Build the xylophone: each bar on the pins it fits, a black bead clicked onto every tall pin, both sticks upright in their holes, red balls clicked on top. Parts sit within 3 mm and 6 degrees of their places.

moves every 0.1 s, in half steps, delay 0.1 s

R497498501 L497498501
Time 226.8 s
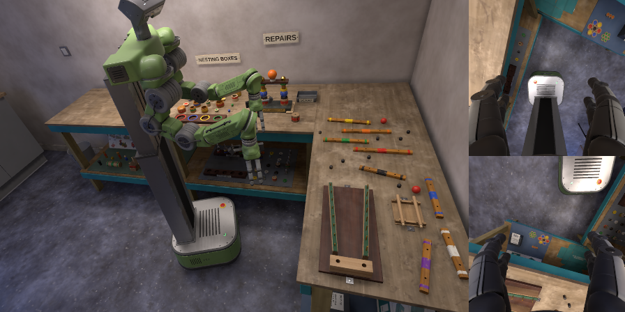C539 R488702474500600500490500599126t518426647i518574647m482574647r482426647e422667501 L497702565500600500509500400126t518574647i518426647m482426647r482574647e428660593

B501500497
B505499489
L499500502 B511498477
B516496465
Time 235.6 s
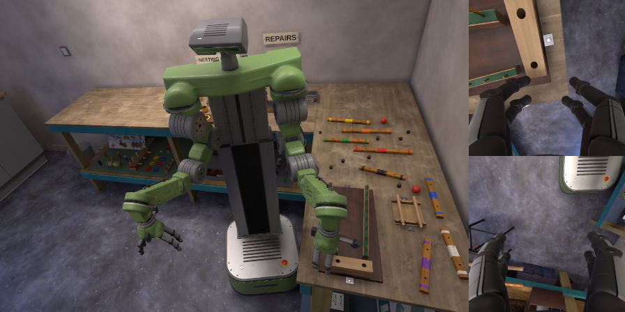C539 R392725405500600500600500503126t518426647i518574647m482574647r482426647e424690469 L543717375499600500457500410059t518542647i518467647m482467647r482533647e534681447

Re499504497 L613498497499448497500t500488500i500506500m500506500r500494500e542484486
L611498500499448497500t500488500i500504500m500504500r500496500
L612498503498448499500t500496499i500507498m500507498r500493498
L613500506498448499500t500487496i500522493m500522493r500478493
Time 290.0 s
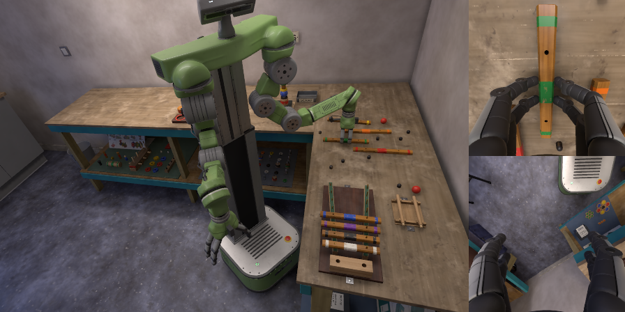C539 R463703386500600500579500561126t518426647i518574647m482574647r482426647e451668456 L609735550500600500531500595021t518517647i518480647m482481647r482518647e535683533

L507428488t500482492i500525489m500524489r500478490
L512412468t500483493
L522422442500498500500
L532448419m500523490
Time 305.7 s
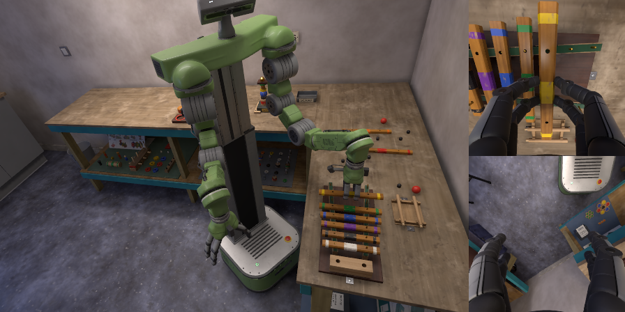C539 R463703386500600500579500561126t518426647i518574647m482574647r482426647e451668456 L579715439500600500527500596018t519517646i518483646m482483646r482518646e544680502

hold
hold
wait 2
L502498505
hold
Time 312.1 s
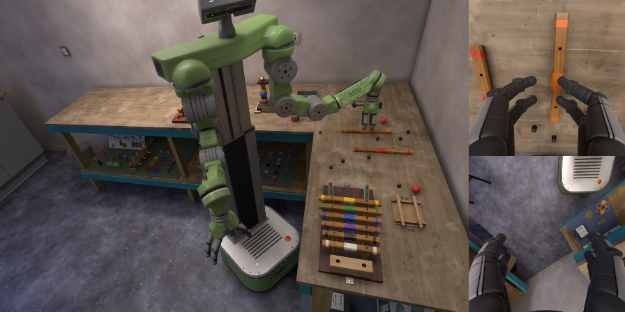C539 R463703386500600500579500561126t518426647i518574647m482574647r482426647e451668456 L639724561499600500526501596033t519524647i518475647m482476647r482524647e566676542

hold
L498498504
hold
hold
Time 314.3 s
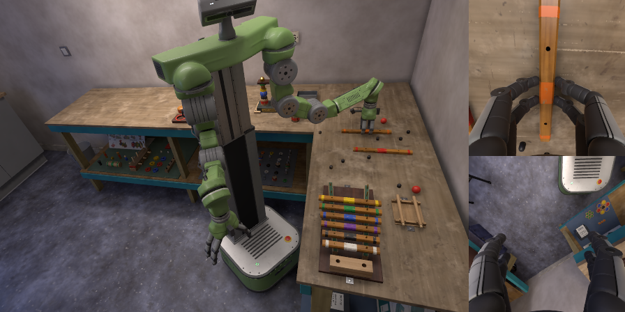C539 R463703386500600500579500561126t518426647i518574647m482574647r482426647e451668456 L639735564500600500525500597020t519517646i518482646m482482646r482517647e566681543

L497444496m500523490
L493422478t500485494
L490412459r500478490
L487428432
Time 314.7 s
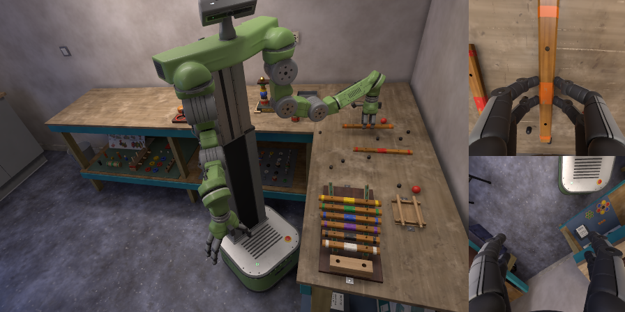C539 R463703386500600500579500561126t518426647i518574647m482574647r482426647e451668456 L639723561501600500526499597018t519516646i518482646m482482646r482516646e566678542

L483454409
L478478397
Re500502500 L474492396e471496464
L470498395497502501500
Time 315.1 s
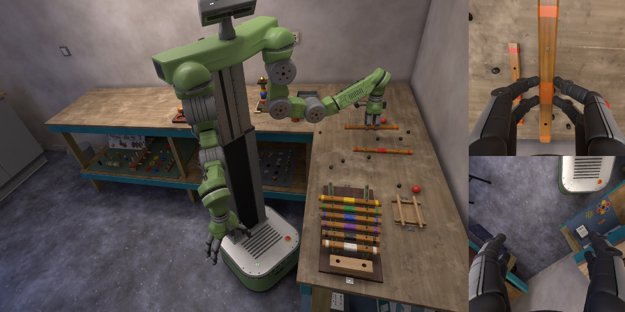C539 R463703386500600500579500561126t518426647i518574647m482574647r482426647e451668456 L635715542501600501526499597018t519516646i518482646m482482646r482516646e562675536

L467498396
L461500398
L460500400
L458498401
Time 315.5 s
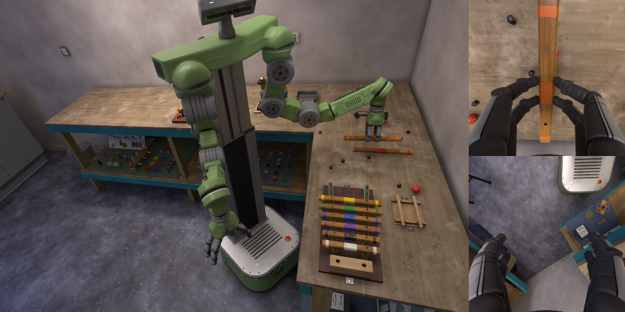C539 R463703386500600500579500561126t518426647i518574647m482574647r482426647e451668456 L628715519501600500526500597018t519516646i518482646m482482646r482516646e556676529

L455498401
L451498404
L450498406
L448498407
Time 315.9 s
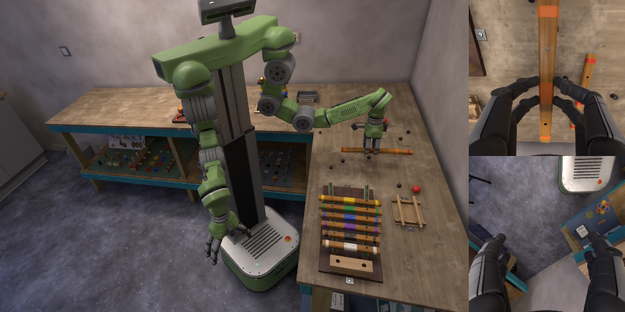C539 R463703386500600500579500561126t518426647i518574647m482574647r482426647e451668456 L618715498501600500526499597018t519516646i518482646m482482646r482516646e550678524

L444500409499502502500
L441500410
L439500411
L437498414
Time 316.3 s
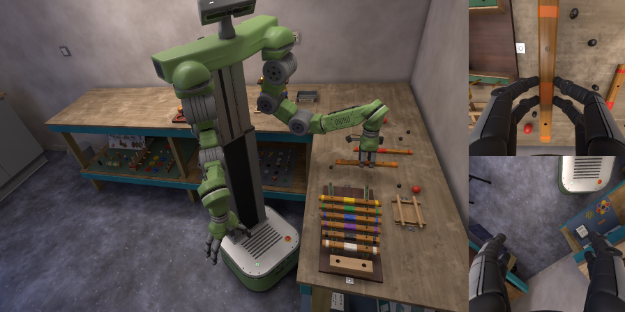C539 R463703386500600500579500561126t518426647i518574647m482574647r482426647e451668456 L606715478500600501527499596018t519516646i518482646m482482646r482516646e547679519

L434496415
L431498418
L430500422
L440498434
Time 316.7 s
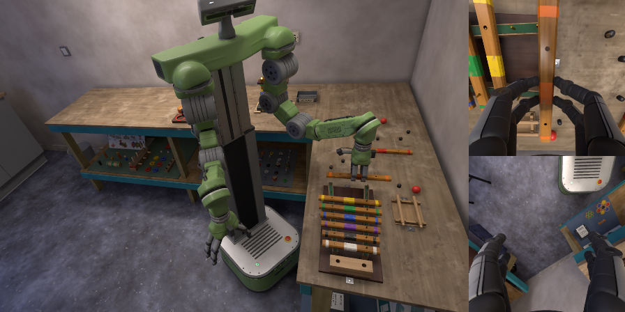C539 R463703386500600500579500561126t518426647i518574647m482574647r482426647e451668456 L591715460500600501527499596018t519516646i518482646m482482646r482516646e544680514

L450498449
L468498467
L482498483
L491498495
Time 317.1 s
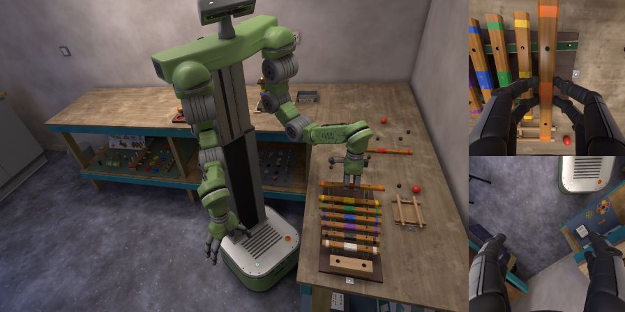C539 R463703386500600500579500561126t518426647i518574647m482574647r482426647e451668456 L582715450500600500527499596018t519516646i518482646m482482646r482516646e542680509

hold
hold
hold
hold
hold
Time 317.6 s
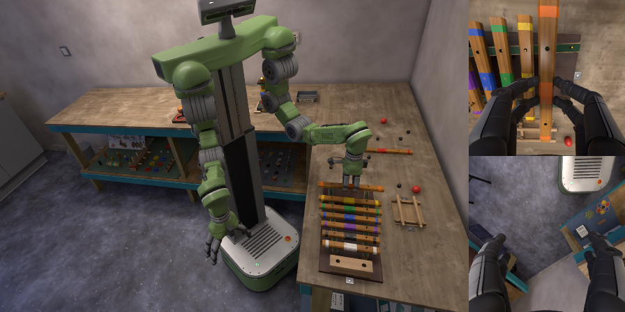C539 R463703386500600500579500561126t518426647i518574647m482574647r482426647e451668456 L582715449500600500527500596018t519516646i518482646m482482646r482516646e542680509

L501500503
L503500504
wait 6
L499498502
hold
L499500502
L498504504500502500500
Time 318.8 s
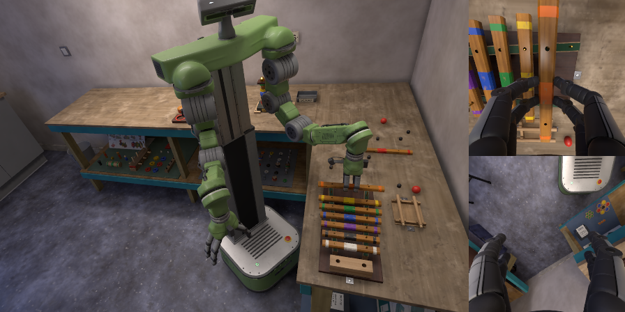C539 R463703386500600500579500561126t518426647i518574647m482574647r482426647e451668456 L582715449500600500527500596018t519516646i518482646m482482646r482516646e542680509

L496512503
L498520504e496510503
L499518502e497506505
L499510502
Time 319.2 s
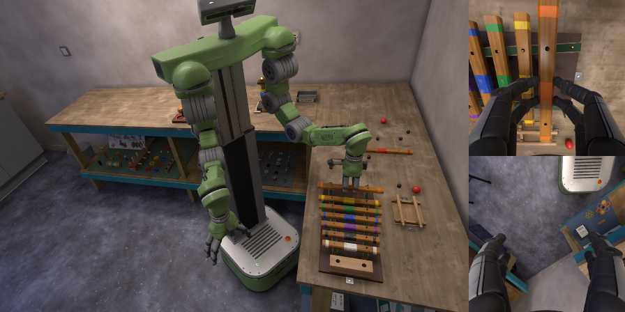C539 R463703386500600500579500561126t518426647i518574647m482574647r482426647e451668456 L582718449500600500528500596018t519516646i518482646m482482646r482516646e542682510

hold
hold
L499508502
L499518502
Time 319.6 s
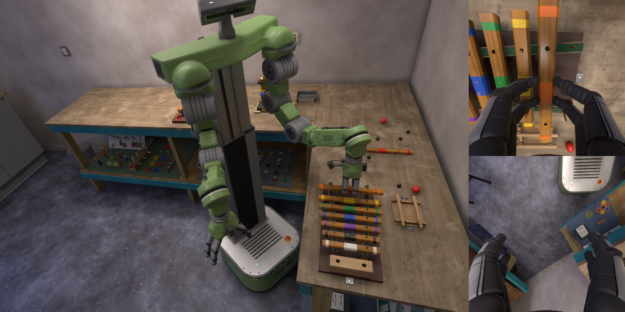C539 R463703386500600500579500561126t518426647i518574647m482574647r482426647e451668456 L582719449500600500528500596018t519516646i518482646m482482646r482516646e541682510

L499520502e498508504
L501518503t500489496i500517493m500518493r500483493e498504504
L500512504t500496499i500506498m500506498r500494498e499504502
L498508504t500501500i500499500m500499500r500501500e499504502
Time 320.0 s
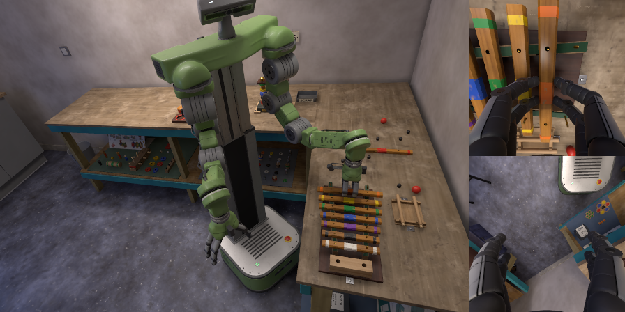C539 R463703386500600500579500561126t518426647i518574647m482574647r482426647e451668456 L582723449500600500528500596019t519516646i518482646m482482646r482516646e541684511

Lt500501500r500501500e500502500
Lt500501500i500498500m500498500r500501500
Lt500502500i500498500m500498500r500501500
Lt500503499i500495500m500495500r500503499
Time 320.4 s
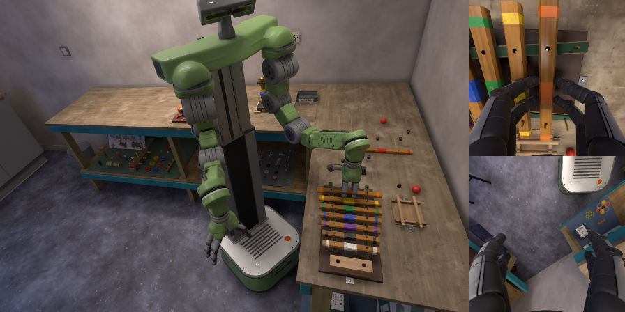C539 R463703386500600500579500561126t518426647i518574647m482574647r482426647e451668456 L582724450500600500528500596022t519519647i518480646m482481646r482519647e541684511

Lt500503499
Li500494501m500494501r500502500
Lm500494500
Li500494501m500494501
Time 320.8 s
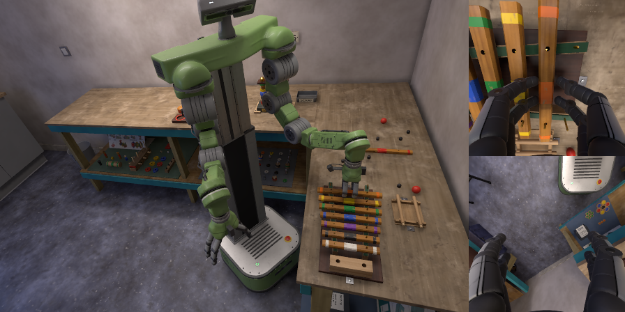C539 R463703386500600500579500561126t518426647i518574647m482574647r482426647e451668456 L582724450500600500528500596027t519522646i518479646m482479646r482521646e541684511

Li500494501m500494501
L499482497i500493501m500493502
L499454497
L516448520i500498500m500498500r500501500
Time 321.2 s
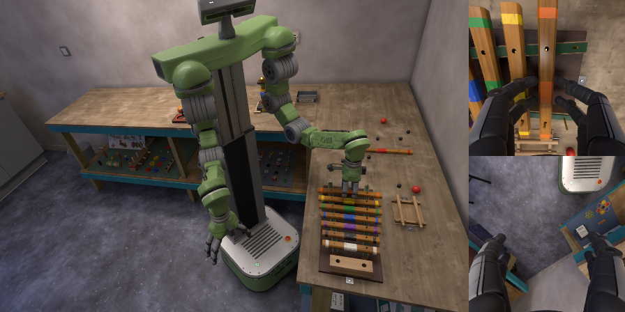C539 R463703386500600500579500561126t518426647i518574647m482574647r482426647e451668456 L582723450500600500528500596031t519522646i518475646m482476646r482522646e541684511

L545464556t500501501i500503500m500503500r500502500
L566486580
L573502589500502500500
L573510589t500501500
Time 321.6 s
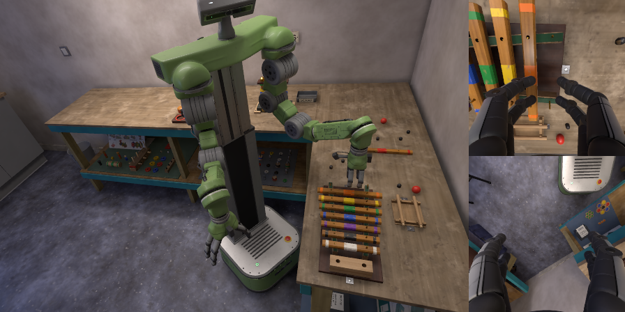C539 R463703386500600500579500561126t518426647i518574647m482574647r482426647e451668456 L590715459500600500528500596032t519523646i518475646m482475647r482523646e542679514

L574512587
L575512585
L573510584
L572510586
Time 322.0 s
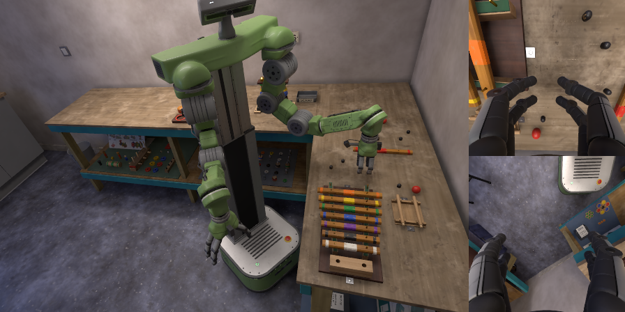C539 R463703386500600500579500561126t518426647i518574647m482574647r482426647e451668456 L606718477499600499529501596032t519524646i518476646m482476647r482524646e546679519

L574510587501502498500
L573512589
L572512586
L572512586
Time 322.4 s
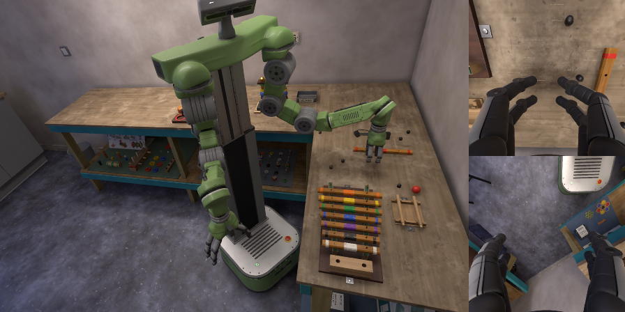C539 R463703386500600500579500561126t518426647i518574647m482574647r482426647e451668456 L622720496499600499530501595032t519524646i518476646m482476647r482524646e553679522

L572510586
L567508579
L557506567
L540504548
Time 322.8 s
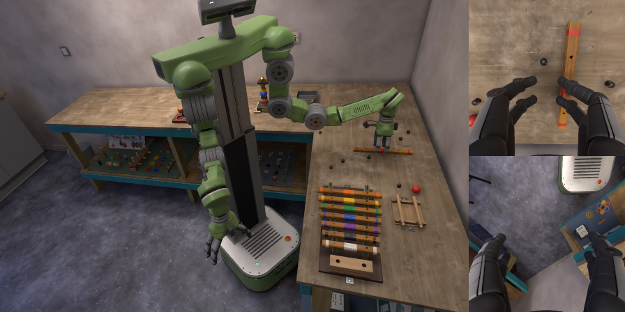C539 R463703386500600500579500561126t518426647i518574647m482574647r482426647e451668456 L638723513499600499530501595032t519524646i518476646m482476647r482524646e564677526

L522502530
L510500515
Le493458501
L498498499501502498500
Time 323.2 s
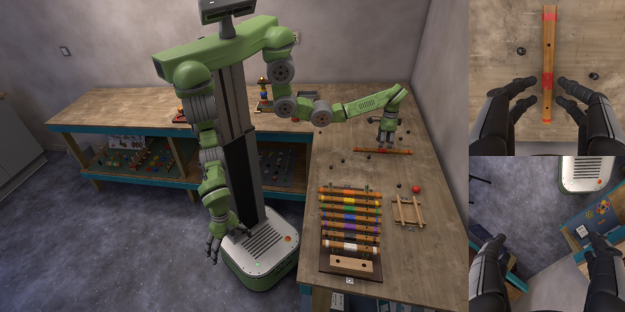C539 R463703386500600500579500561126t518426647i518574647m482574647r482426647e451668456 L644724521499600500530501595032t519524646i518476646m482476647r482524646e569676528

hold
hold
L497508501
L496524503
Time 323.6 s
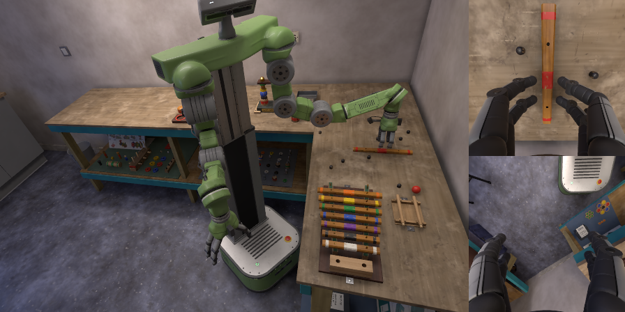C539 R463703386500600500579500561126t518426647i518574647m482574647r482426647e451668456 L644724521500600500531500595032t519524646i518476646m482476647r482524646e569676528

L496534503
L498536504m500501500
L498534504t500495500i500505500m500506500r500495500
L499532502
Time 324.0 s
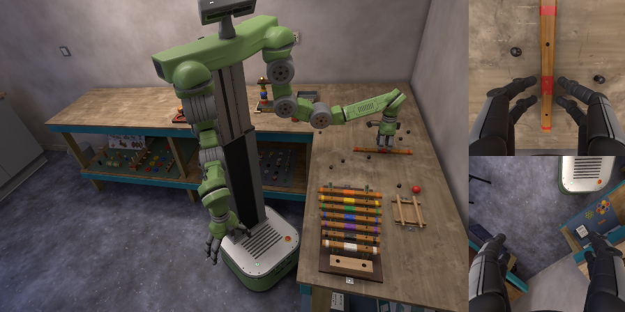C539 R463703386500600500579500561126t518426647i518574647m482574647r482426647e451668456 L644730521500600500531500595032t519524646i518476646m482476647r482524646e568679528

L497522501t500495500i500505500m500506500
Lt500495500i500505500m500506500r500495500
L497500501t500495500i500505500m500501499r500495500
L497500501500498500500t500497498i500505498m500507497r500495498
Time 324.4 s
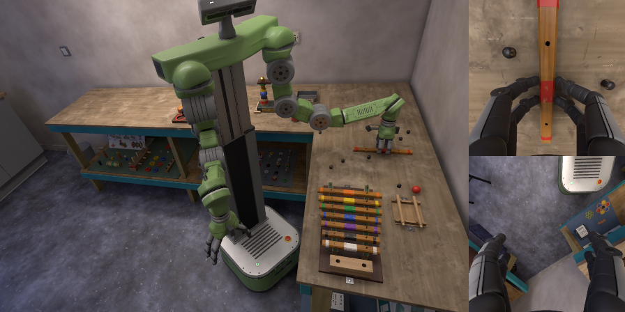C539 R463703386500600500579500561126t518426647i518574647m482574647r482426647e451668456 L644735521500600500531500595022t519519647i518481647m482482647r482519647e568681528

Lt500491496i500514494m500516493r500486494
Lt500486494i500522490m500524490r500479491
L495484497t500485494i500522491m500524490r500478491
L489460492
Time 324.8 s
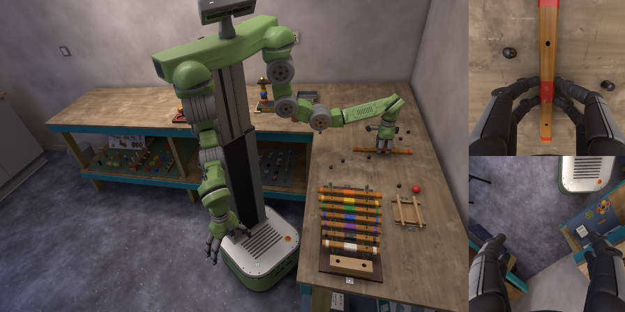C539 R463703386500600500579500561126t518426647i518574647m482574647r482426647e451668456 L644735521500600500530500595019t519517646i518483646m482483646r482518646e568681528

L471448473i500521491m500522491
L446452449
L427462432
L421472426
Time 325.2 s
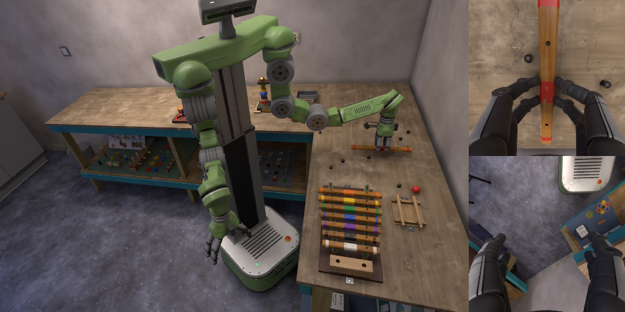C539 R463703386500600500579500561126t518426647i518574647m482574647r482426647e451668456 L638727515500600500530500595018t519517646i518483646m482484646r482518646e563680526

L422480425
L422484425499498502500
L422484425
L422484425
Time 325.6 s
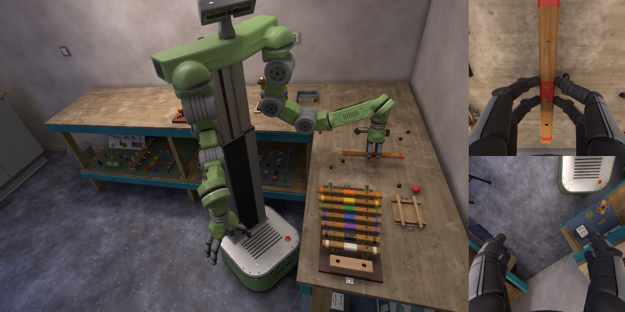C539 R463703386500600500579500561126t518426647i518574647m482574647r482426647e451668456 L622722499501600500529499596018t519517646i518483646m482484646r482518646e551681523

L421484426
L420484425
L421484424499498502500
L422484425
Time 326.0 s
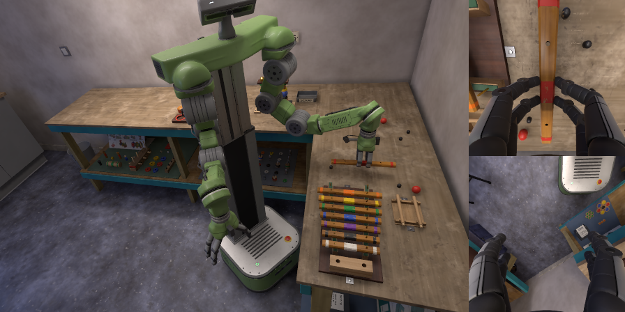C539 R463703386500600500579500561126t518426647i518574647m482574647r482426647e451668456 L605719483501600500529500596018t519517646i518483646m482484646r482518646e543681522

L431484434
L443486445
L457492461
L474494477
